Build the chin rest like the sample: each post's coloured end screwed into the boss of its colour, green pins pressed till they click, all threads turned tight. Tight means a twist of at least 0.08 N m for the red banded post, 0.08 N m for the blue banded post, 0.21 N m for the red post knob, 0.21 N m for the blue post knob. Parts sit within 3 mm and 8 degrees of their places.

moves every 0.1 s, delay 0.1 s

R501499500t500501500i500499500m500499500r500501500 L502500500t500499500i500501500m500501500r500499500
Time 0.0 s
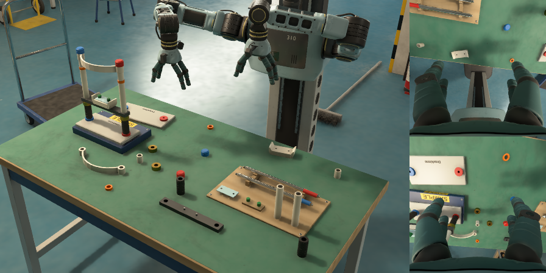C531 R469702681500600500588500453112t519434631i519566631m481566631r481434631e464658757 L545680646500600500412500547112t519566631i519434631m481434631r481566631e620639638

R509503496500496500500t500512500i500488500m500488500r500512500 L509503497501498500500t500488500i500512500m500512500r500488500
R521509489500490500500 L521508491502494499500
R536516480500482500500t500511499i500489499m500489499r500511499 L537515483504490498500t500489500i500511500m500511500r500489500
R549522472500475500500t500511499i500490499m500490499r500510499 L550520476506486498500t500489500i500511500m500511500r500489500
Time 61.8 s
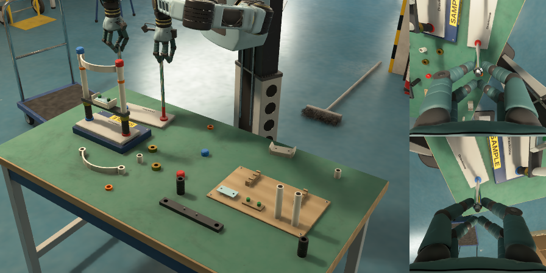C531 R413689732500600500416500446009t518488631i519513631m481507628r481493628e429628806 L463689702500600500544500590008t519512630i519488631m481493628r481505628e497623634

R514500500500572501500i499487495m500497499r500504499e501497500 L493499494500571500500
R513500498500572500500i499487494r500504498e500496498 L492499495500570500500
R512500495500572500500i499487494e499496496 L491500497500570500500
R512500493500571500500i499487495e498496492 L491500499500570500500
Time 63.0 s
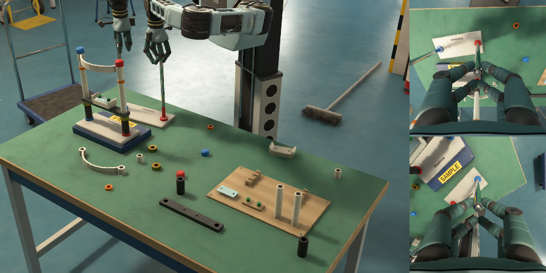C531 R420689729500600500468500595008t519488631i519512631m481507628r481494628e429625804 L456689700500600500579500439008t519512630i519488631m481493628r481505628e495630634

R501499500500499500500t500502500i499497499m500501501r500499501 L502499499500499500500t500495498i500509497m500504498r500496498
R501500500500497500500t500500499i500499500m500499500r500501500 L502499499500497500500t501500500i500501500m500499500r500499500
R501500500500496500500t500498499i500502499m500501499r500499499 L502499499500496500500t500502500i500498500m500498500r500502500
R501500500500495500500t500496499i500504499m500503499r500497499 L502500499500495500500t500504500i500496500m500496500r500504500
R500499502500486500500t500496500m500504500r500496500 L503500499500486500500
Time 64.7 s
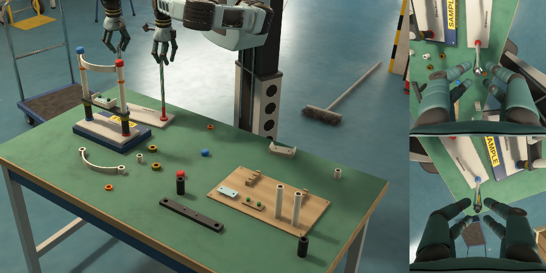C531 R412689731500600501420500440020t518481631i519518631m481518631r481482631e429628805 L464689702500600499538500593021t518519631i519482631m481482631r481518631e497622635

R497499489500428500500 L500499511501430500500e496487512
R499499489500428500500 L498499510500429500500
R502499488500428499500e496501488 L496499509500429501500
R504499489500428499500e497499490 L494499508500430501500
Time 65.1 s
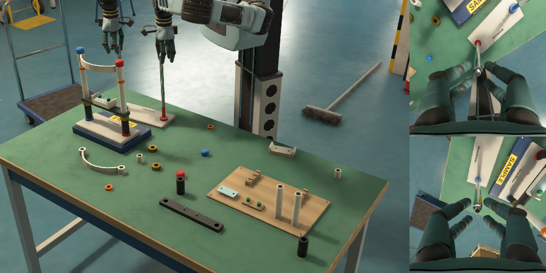C531 R411689728500600501490501401020t518481631i519518631m481518631r481482631e427629802 L464689706500600500460500592021t518519631i519482631m481482631r481518631e496618638

R506499489500428500500 L493499507500430501500
R508499490499428500500 L492500505500430500500
R510499492499428500500 L491499503500430500500
R512499494500429500500e498503494 L490500500500430500500
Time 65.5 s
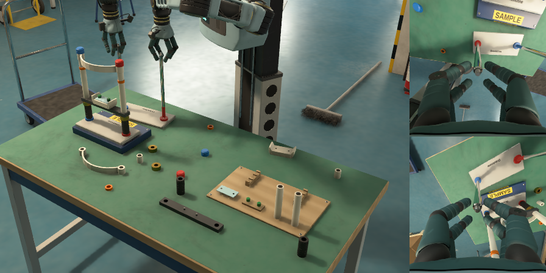C531 R412689724500600501566500424020t518481631i519518631m481518631r481482631e426630799 L461688708500600500406500535021t518519631i519482631m481482631r481518631e495614642

R512499496500429500500e499501497 L490499498500430501500
R513499498500429500500e500499500 L491499496500430501500
R513499501500428500500 L492499494500430501500
R513499503500428500500 L493499492500430501500
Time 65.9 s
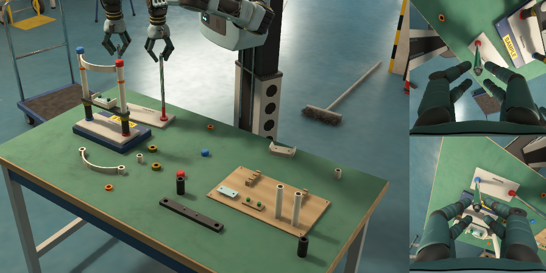C531 R415688723500600500600500495020t518481631i519518631m481518631r481482631e426630798 L457689708500600500409500458021t518519631i519482631m481482631r481518631e495610645

R511499505500428500500 L495499491500430500500
R510500507500430499500e501503506 L497499490500432500500e508483506
R508499508500433499500e502501508 L499499489500435500500
R506499507500447500500 L500499491500448501500
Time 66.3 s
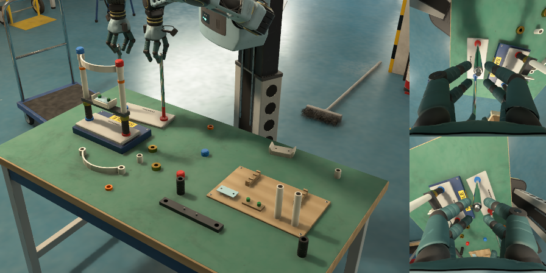C531 R419688724500600500572500570020t518481631i519518631m481518631r481482631e426632800 L455688705500600500467500406021t518519631i519482631m481482631r481518631e497606647

R504499504500467500500 L501499494500467501500
hold
hold
hold
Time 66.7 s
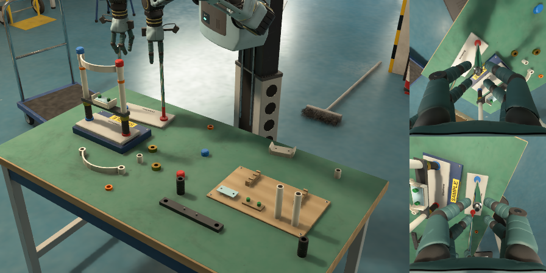C531 R420688726500600500532500595020t518481631i519518631m481518631r481482631e427632802 L455688703500600500512500401021t518519631i519482631m481482631r481518631e499602649

hold
R502499500500502500500t500504500i500496500m500495500r500504500 L502500500500502500500t500495500i500505500m500504500r500495500
R502499499500503500500 L502500501500504500500
R502499499500505500500t500504500m500495500r500504500 L502500501500505500500t500495500i500505500m500504500
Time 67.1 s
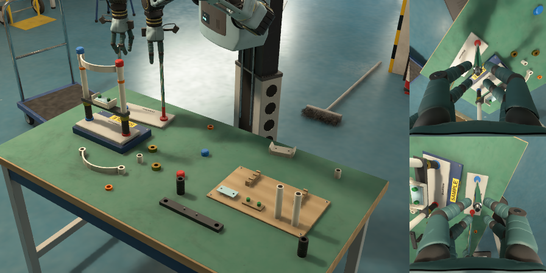C531 R420688726500600501532499595017t518483631i519516631m481516631r481484631e427632802 L455688703500600500513500401016t518516631i519484631m481484631r481517631e499602649

R501500498500508501500t500504500i500496500m500496500r500504500 L501499501500508500500t500498500i500501500
R500500496500522501500t500502499i500496499m500495498r500504499 L501499503500521500500t500495498i500508497m500507497r500493497
R498500494500538501500t500509496i500486494m500485493r500514494 L502500506501538500500t500489495i500517492m500515493r500484493
R496499493499554500500t500514493i500478489m500479489r500521489e498498492 L503500508501553500500t500486493i500522489m500520490r500480490
